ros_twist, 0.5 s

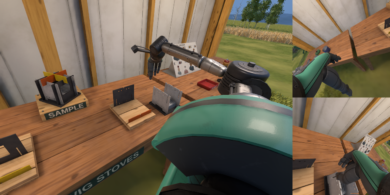R 414 -709 203, 3 -7 -100, 53 -84 8, 24, tips 15 27 125, 21 66 125, 4 66 125, -13 67 122, -28 69 109. L 359 445 341, 0 0 -100, -100 -1 0, 96, tips 15 12 123, 21 -106 124, 4 -106 125, -13 -107 122, -28 -104 102. Base. Head -59 30. Camera 85 -77 507, 40 -74 -54, -85 -52 7

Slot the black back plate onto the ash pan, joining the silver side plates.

right_twist: {linear: {x: 0.176, y: 0.165, z: -0.060}, angular: {x: 0.01, y: -0.01, z: 1.06}}
right_gripper: {position: 0.024}
right_thumb: {thumb_x: 0.000, thumb_y: 0.000, thumb_z: 0.000}
right_index: {index_x: 0.000, index_y: 0.000, index_z: 0.000}
right_middle: {middle_x: 0.000, middle_y: 0.000, middle_z: 0.000}
right_ring: {ring_x: 0.000, ring_y: 0.000, ring_z: 0.000}
right_little: {little_x: 0.000, little_y: 0.000, little_z: 0.000}
left_twist: {linear: {x: 0.000, y: 0.000, z: 0.000}, angular: {x: 0.00, y: 0.00, z: 0.00}}
left_gripper: {position: 0.096}
left_thumb: {thumb_x: 0.000, thumb_y: 0.000, thumb_z: 0.000}
left_index: {index_x: 0.000, index_y: 0.000, index_z: 0.000}
left_middle: {middle_x: 0.000, middle_y: 0.000, middle_z: 0.000}
left_ring: {ring_x: 0.000, ring_y: 0.000, ring_z: 0.000}
left_little: {little_x: 0.000, little_y: 0.000, little_z: 0.000}
cmd_vel: {linear: {x: 0.000, y: 0.000}, angular: {z: 0.000}}
head: {pan: 0.00, tilt: 0.00}
